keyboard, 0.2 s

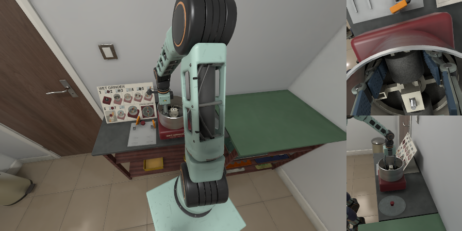R -50 555 513, 1 100 0, -15 0 99, 69. Base. Camera 713, 0 75 67, 100 0 0

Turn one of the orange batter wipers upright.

> r15 x40
